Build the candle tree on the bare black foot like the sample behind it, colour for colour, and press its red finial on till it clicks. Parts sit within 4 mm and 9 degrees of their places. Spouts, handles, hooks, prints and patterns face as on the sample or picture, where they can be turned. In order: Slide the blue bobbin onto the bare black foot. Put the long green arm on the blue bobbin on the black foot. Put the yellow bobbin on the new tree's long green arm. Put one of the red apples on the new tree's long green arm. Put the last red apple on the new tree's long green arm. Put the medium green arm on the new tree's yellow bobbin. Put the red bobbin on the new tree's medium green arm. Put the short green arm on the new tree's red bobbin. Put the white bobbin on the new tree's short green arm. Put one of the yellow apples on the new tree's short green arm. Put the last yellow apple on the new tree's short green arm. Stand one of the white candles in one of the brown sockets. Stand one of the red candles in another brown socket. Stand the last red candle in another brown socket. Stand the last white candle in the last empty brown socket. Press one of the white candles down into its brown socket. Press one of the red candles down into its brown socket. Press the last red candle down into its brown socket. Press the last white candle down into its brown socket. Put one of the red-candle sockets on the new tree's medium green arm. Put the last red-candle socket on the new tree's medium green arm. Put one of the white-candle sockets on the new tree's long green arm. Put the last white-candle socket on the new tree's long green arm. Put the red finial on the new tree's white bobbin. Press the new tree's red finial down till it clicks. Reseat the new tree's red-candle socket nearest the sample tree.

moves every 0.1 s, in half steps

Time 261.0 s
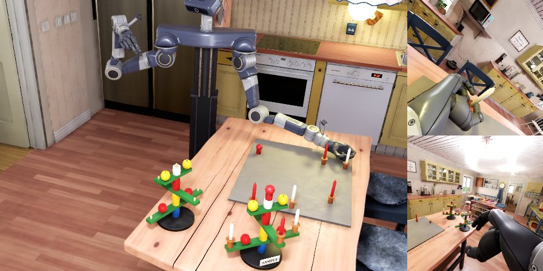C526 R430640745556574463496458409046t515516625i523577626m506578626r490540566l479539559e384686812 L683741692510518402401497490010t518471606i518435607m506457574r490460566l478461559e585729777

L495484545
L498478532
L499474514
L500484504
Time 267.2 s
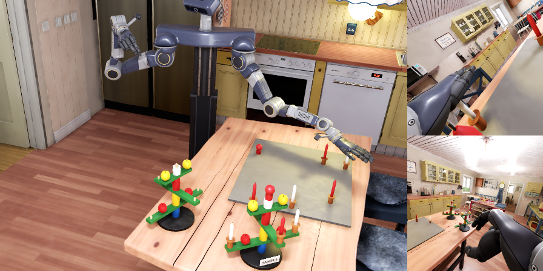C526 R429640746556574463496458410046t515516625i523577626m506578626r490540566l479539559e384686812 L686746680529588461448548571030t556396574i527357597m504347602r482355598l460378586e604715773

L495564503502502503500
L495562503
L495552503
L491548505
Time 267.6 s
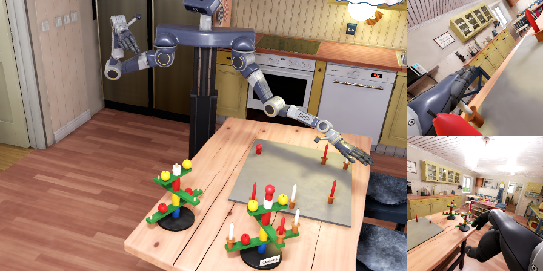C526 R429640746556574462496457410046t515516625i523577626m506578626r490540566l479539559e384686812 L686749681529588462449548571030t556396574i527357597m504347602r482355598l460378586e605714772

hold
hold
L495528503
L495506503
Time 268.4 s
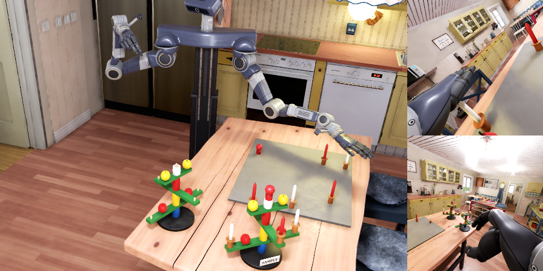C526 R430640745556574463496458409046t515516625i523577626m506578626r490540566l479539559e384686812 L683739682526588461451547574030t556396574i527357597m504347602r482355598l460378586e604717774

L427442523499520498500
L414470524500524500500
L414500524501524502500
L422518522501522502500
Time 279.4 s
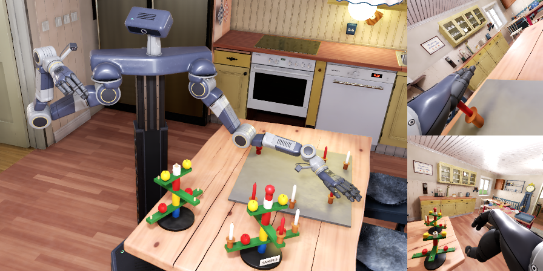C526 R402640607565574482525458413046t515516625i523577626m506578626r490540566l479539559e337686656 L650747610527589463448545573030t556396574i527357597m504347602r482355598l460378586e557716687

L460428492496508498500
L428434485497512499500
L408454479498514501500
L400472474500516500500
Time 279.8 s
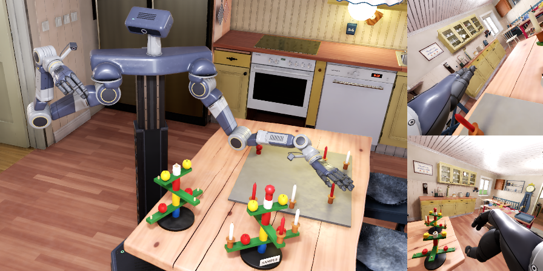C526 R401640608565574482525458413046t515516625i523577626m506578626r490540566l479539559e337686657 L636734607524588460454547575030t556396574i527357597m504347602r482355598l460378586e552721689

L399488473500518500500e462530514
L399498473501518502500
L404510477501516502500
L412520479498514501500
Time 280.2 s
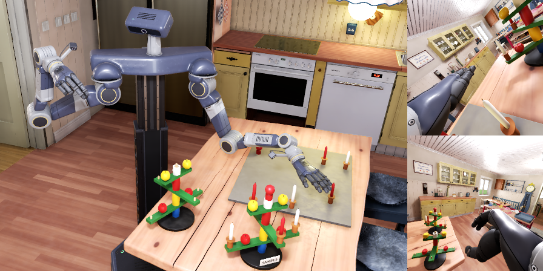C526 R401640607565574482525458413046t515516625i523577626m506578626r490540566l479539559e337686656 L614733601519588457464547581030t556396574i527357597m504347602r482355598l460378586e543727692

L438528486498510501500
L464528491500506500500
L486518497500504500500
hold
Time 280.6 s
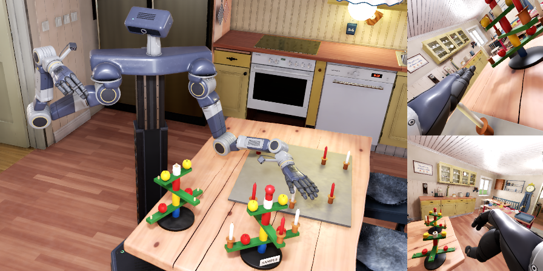C526 R401640607565574482525458413046t515516625i523577626m506578626r490540566l479539559e337686657 L604738598517588456469547583030t556396574i527357597m504347602r482355598l460378586e537731693

hold
hold
hold
hold
L501518502
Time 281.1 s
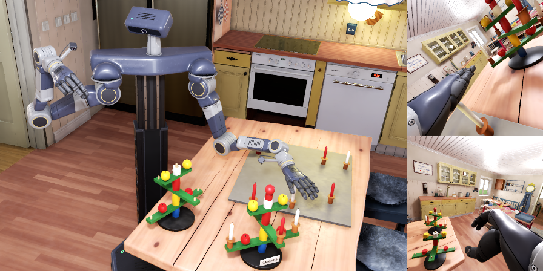C526 R401640607565574482525458413046t515516625i523577626m506578626r490540566l479539559e337686657 L605739598517588456469547583030t556396574i527357597m504347602r482355598l460378586e537730693

L501536502
L501534502
L501522502
L499520503
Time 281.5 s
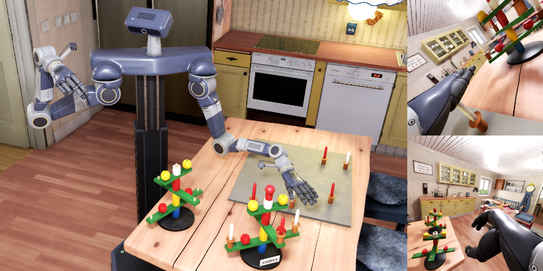C526 R401640607565574482525458413046t515516625i523577626m506578626r490540566l479539559e337686657 L605745598517588456469547583030t556396574i527357597m504347602r482355598l460378586e536731694

L498522504
L498532504501500502500
L497544502
L497554502
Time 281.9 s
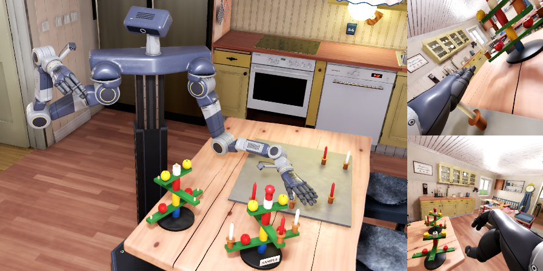C526 R400640608565574482524457413046t515516625i523577626m506578626r490540566l479539559e337686656 L605746599518588456469547582030t556396574i527357597m504347602r482355598l460378586e535731694

L496558500
L497548499
hold
hold
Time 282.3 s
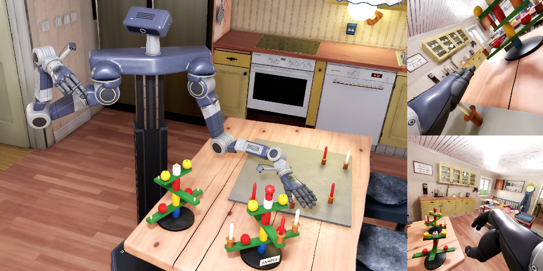C526 R400640608565574482524457413046t515516625i523577626m506578626r490540566l479539559e337686656 L605749599518588457469547583030t556396574i527357597m504347602r482355598l460378586e535732694

hold
L498518501
L498498501
L499474503
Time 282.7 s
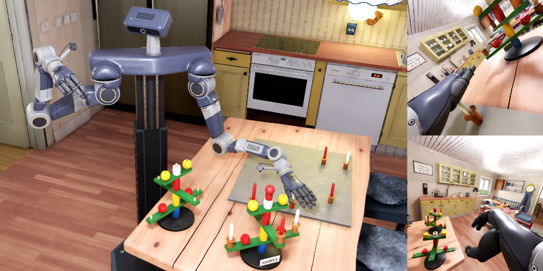C526 R401640608565574482524458413046t515516625i523577626m506578626r490540566l479539559e337686656 L605749599517589458469545583030t556396574i527357597m504347602r482355598l460378586e535732694

L497450511
L493434523
L489428532
L488430533
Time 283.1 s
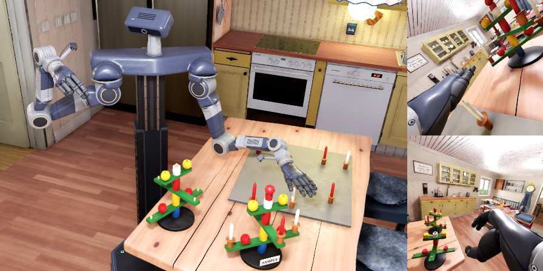C526 R401640607565574482525458413046t515516625i523577626m506578626r490540566l479539559e337686657 L603736603517588456469547583030t556396574i527357597m504347602r482355598l460378586e535732695

L489436528
L493450523
L496466516
L498482508
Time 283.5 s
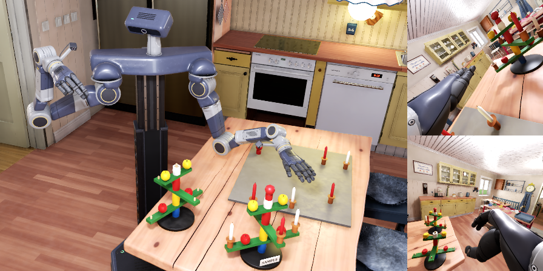C526 R401640607565574482525458413046t515516625i523577626m506578626r490540566l479539559e337686656 L601725608517588456469547583030t556396574i527357597m504347602r482355598l460378586e536731695

Le506498506
L499498503
hold
Lt501500500
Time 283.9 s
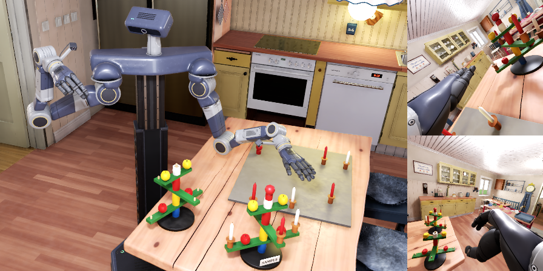C526 R401640607565574482525458413046t515516625i523577626m506578626r490540566l479539559e337686657 L601724608517588456469547583030t556396574i527357597m504347602r482355598l460378586e537731696

Lt510507503i500505506m500502503r500502502
Lt522529518i499512513m501513512r500520514l501507507
Lt515557536i498527522m502526519r504571519l506539519
Lt484581545i498527519m502538518r507597485l515574502
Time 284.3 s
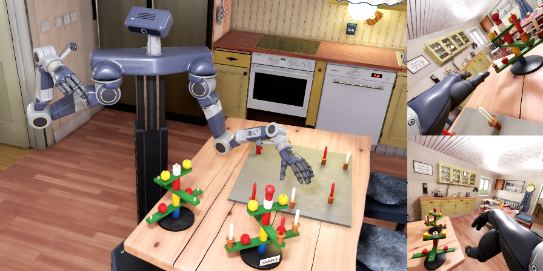C526 R401640607565574482525458413046t515516625i523577626m506578626r490540566l479539559e337686657 L601724608517588456469547583050t577436600i525376615m506367618r485405619l465403602e537731696

Lt440589532i498520512m501533511r507576451l517571468
Lt444560514i499513506l505541459
Lt465532499r501505477l506509471
Lt488511497r500500494l504500494
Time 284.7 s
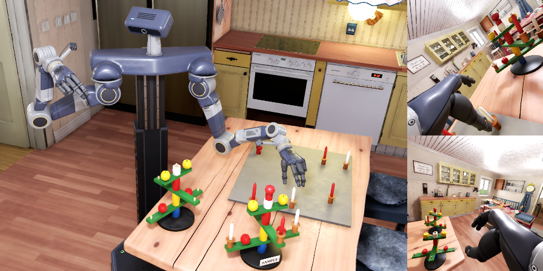C526 R401640607565574482525458413046t515516625i523577626m506578626r490540566l479539559e337686657 L601724608517588456469547583096t520508625i524392623m506393625r490460568l477461563e537731696

Lt495505499l502500496
hold
L510502505503498501500t499486501i500513501m500509500
L529506508508494502500i500516501m500512500
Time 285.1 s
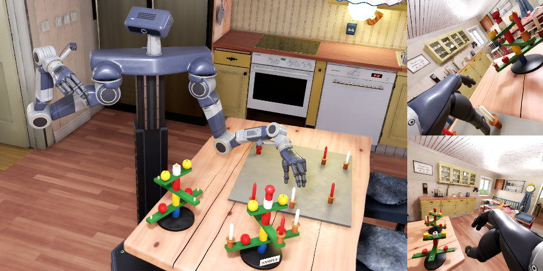C526 R401640607565574482525458413046t515516625i523577626m506578626r490540566l479539559e337686657 L603725608517589458468545583091t515506624i524402625m506398625r490460566l479461560e538731696

L549512512514492503500t500487501i500514500m500512500
L568518515520488506500i500513500m500512500
L580522519523484507500i500514500m500512500
L587524520524484509500t500497498i500506500m500512500
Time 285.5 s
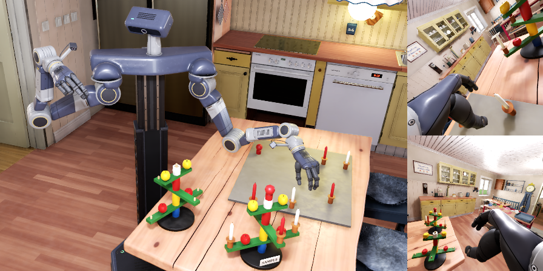C526 R401640607565574482525458413046t515516625i523577626m506578626r490540566l479539559e337686657 L619730612515595474457530585065t515496624i524420625m506414625r490460566l479461559e547725692

L588524521524484509500t500490499i500505500m500511500
L588522521524484509500t500488500i500503500m500505500
L584522519524486509500t500499500i500501500m501500500
L579522518524486509500t500496500i500504500m500503500r500500499l500500499
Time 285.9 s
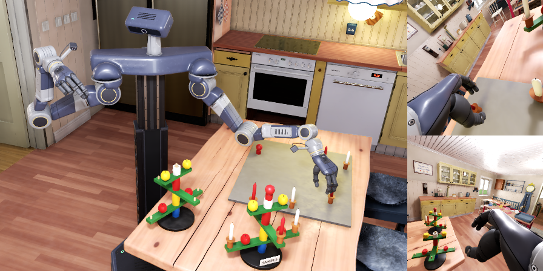C526 R401640607565574482525458413046t515516625i523577626m506578626r490540566l479539559e337686657 L638735617509599494446510584052t515488624i524422625m506421625r490460566l479461559e560713687

L566518516519488507500i500501500m500502500r500500501l500500501
L545510512512492504500t500497500m500501500r500500501l501500500
L526506508508496502500t500493500i500503500m500503500r500500498l500500498
L509502504t500498500i500501500m500501500r500500499l500500499
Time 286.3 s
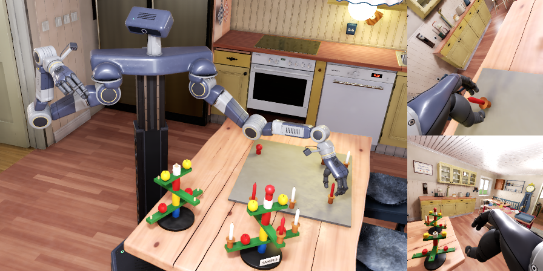C526 R402640607565574482525458413046t515516625i523577626m506578626r490540566l479539559e337686657 L647738619505600504442500581043t515482624i524425625m506424625r490460565l479461558e568701682

Li500499500m500500501r500500501l500500501
Lm500499500
Lm500499500r500500501
L498506501
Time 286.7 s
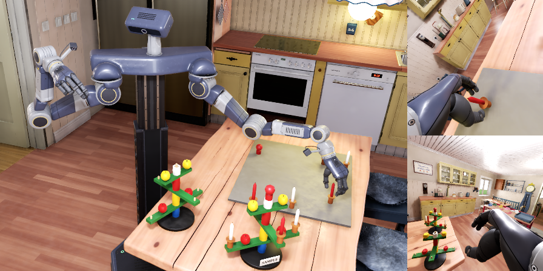C526 R401640607565574482525458413046t515516625i523577626m506578626r490540566l479539559e337686657 L647738619506600503442501581045t515483624i524424625m506423625r490460566l479461560e568701682

L498520501
L499532503
L501536502
L498532501
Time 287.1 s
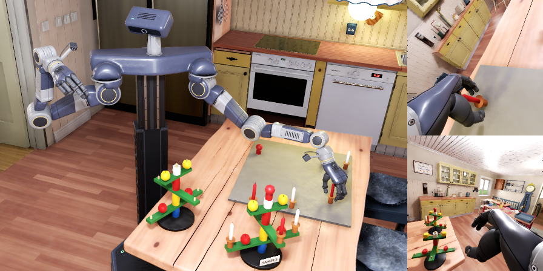C526 R401640607565574482525458413046t515516625i523577626m506578626r490540566l479539559e337686657 L647745619506600503442500581045t515483624i524423625m506423625r490460566l479461560e567702682

L498526501
L499518503
hold
hold
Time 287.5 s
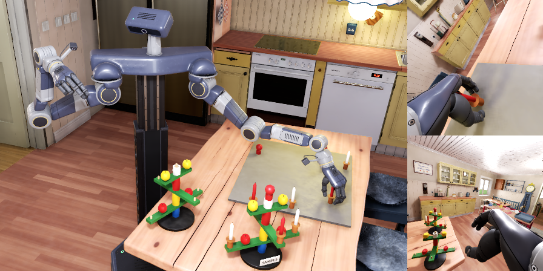C526 R401640607565574482525458413046t515516625i523577626m506578626r490540566l479539559e337686657 L647749619506600503442501581045t515483624i524423625m506423625r490460566l479461560e566703682

hold
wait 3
L500496500
hold
hold
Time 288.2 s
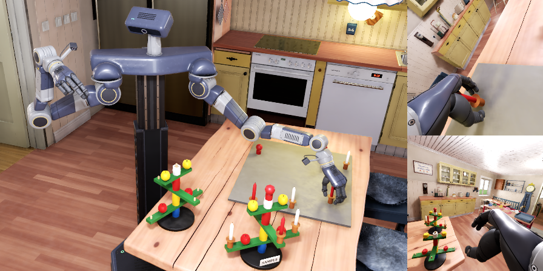C526 R401640607565574482525458413046t515516625i523577626m506578626r490540566l479539559e337686657 L647748619506600503442501581045t515483624i524423625m506423625r490460566l479461560e566703682

hold
Lt500492500i500508500m500509500
Lt500488500i500511500m500512500
Lt500489500i500511500m500512500
Lt500490500i500512500m500511500
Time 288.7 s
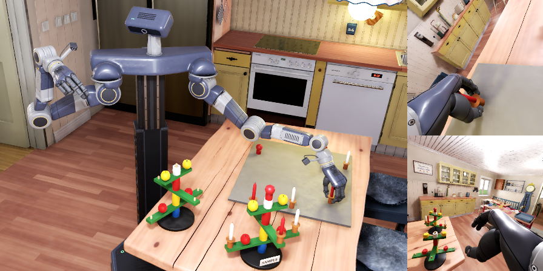C526 R401640607565574482525458413046t515516625i523577626m506578626r490540566l479539559e337686657 L647748619506600503442501581022t515472624i524435625m506436626r490460566l479461560e566703682

Lt500492500i500505500m500506500
Lt500497500i500505500m500505500
Lt500496498i499502499m500504498l500500499
Lt501485494i498508497m499509495r500500497l500500498
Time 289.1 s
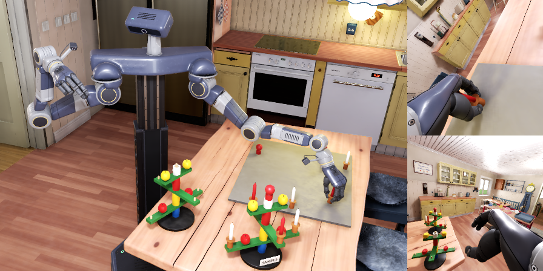C526 R401640607565574482525458413046t515516625i523577626m506578626r490540566l479539559e337686657 L647748619506600503442501581014t515469624i524440625m506440626r490460566l479461560e566703682

Lt503474489i498512495m499513493l501500497
Lt503472488i498513495m499514493r500500497
Li498514495r500500497l501499497
Lr500500497
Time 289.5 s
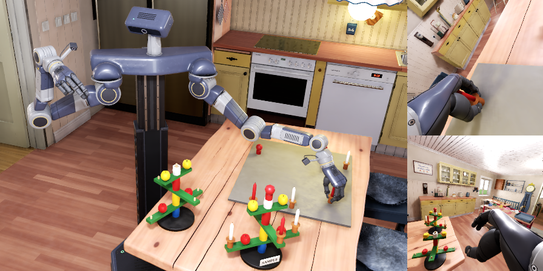C526 R401640607565574482525458413046t515516625i523577626m506578626r490540566l479539559e337686657 L647748619506600503442501581010t516466623i524440625m505442624r490460562l479460556e566703682

Lr500500497l500500498
Lr500500497l500500498
hold
L498486504r500499497l500499498
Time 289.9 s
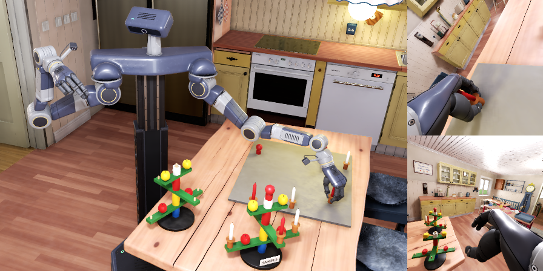C526 R401640607565574482525458413046t515516625i523577626m506578626r490540566l479539559e337686657 L647748619506600503442501581010t516466623i525440625m505442624r490460559l479460554e566703682

L497464502
L482446497500504500500
L457434487499512498500i496515494r499499499l500499499e497510511
L435434478499518498500
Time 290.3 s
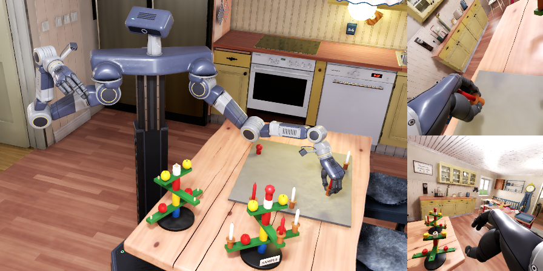C526 R402640607565574482525458413046t515516625i523577626m506578626r490540566l479539559e337686657 L641736617507600503447502585010t516466623i524440625m505442624r490459557l478459552e566704683

L423436474499520498500
L415444472500522500500t502475490r500499499l500499499
L411448470498524501500
L411450470498524501500
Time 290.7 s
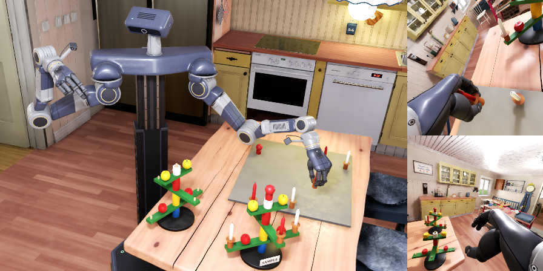C526 R401640607565574482525458413046t515516625i523577626m506578626r490540566l479539559e337686657 L622724610509600500462503592010t515466623i523440625m505442624r490458556l478458551e563708683

L411454470500524500500
L411454470498526501500
L409456469498526501500
L409458469498524501500
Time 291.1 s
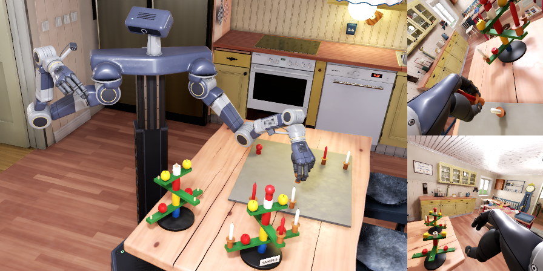C526 R401640607565574482525458413046t515516625i523577626m506578626r490540566l479539559e337686657 L602714603509600498480504598010t515466623i523440625m505442624r490458556l478458551e560710681

L409460469498526501500e497496483
L410462471497526499500
L410464471499524498500
L409464469498526501500
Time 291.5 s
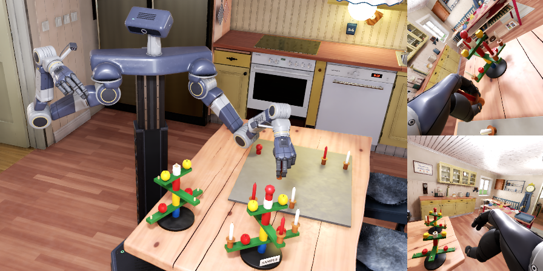C526 R401640607565574482525458413046t515516625i523577626m506578626r490540566l479539559e337686657 L582706596509599495499505600010t515466623i523440625m505442624r490458556l478458551e559709676

L409464469498526501500
L409468469498526501500
L406470468498526501500
L407472470497526499500
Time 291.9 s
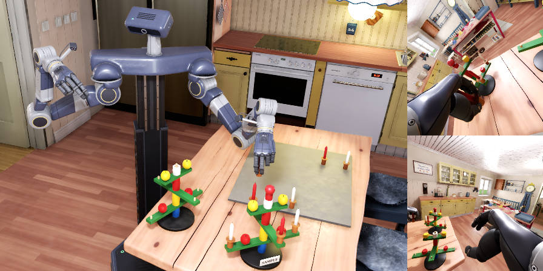C526 R401640607565574482525458413046t515516625i523577626m506578626r490540566l479539559e337686657 L561699589508599492519506598010t515466623i523440625m505442624r490458556l478458551e556707669

L407476470497526499500t501475490m500512495r500499500
L406480468498526501500e486484466
L406480468498526501500
L406486468498526501500
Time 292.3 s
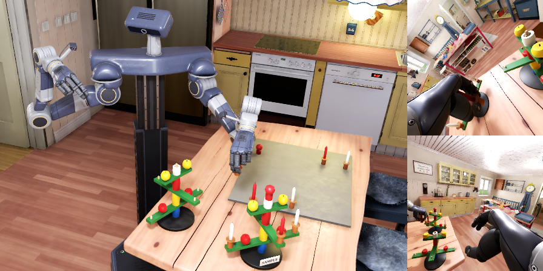C526 R401640607565574482525458413046t515516625i523577626m506578626r490540566l479539559e337686657 L540695581506599489539507592010t514466623i523441625m505441625r490457556l478458551e553703661

L405492467497526502500
L405502467496526500500
L407514470497526499500t503477490m501512494
L416530474498524501500
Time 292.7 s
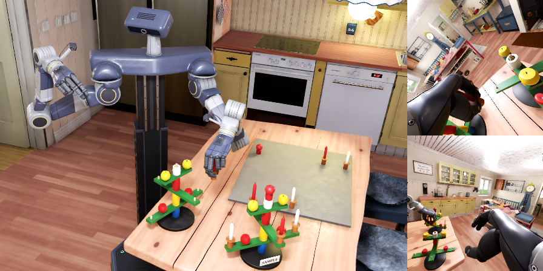C526 R401640607565574482524458413046t515516625i523577626m506578626r490540566l479539559e337686657 L518696574504599487556509582010t514466623i523441625m505441625r490457556l478458551e546702653

L433550478498520501500
L454558486498514501500
L478550495t503475490
L496530500
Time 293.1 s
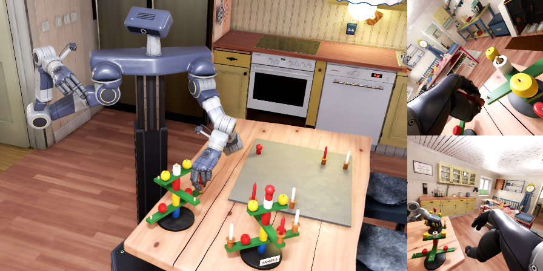C526 R401640607565574482524458413046t515516625i523577626m506578626r490540566l479539559e337686657 L509708570502599486563509577010t514466623i523441625m506441625r490457556l478458551e540707654

L502512503498500501500
hold
hold
hold
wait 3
